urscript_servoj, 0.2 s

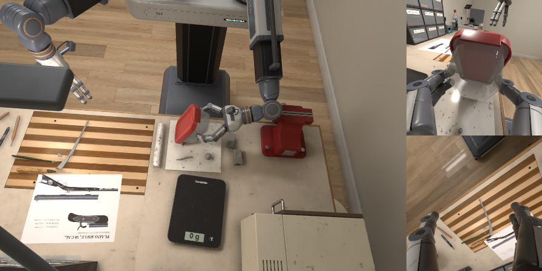R joints 30 95 83 0 -95 -88, 486 -417 179, 0 1 -100, 53 85 1, 126, tips 0 -75 146, 12 74 147, -12 74 147. L joints 9 66 98 75 -84 -19, 553 10 103, 14 -95 -28, -98 -17 7, 72, tips 0 46 145, 12 -43 146, -12 -44 147. Torso joints 654. Camera 948 -17 851, -43 5 -90, -4 100 7
servoj([0.5203, 1.6525, 0.083, 0.0085, -1.6556, -1.5330]) # right
rq_move(0) # right
set_thumb([0.000, -0.075, 0.146]) # right
set_index([0.012, 0.074, 0.147]) # right
set_middle([-0.012, 0.074, 0.147]) # right
servoj([0.1522, 1.1512, 0.098, 1.3079, -1.4585, -0.3329]) # left
rq_move(109) # left
set_thumb([0.000, 0.046, 0.145]) # left
set_index([0.012, -0.043, 0.146]) # left
set_middle([-0.012, -0.044, 0.147]) # left
set_torso([0.654])

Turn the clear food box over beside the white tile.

servoj([0.1531, 1.1503, 0.098, 1.3084, -1.4598, -0.3334]) # left
rq_move(100) # left
set_thumb([0.000, 0.048, 0.146]) # left
set_index([0.012, -0.046, 0.147]) # left
set_middle([-0.012, -0.047, 0.147]) # left
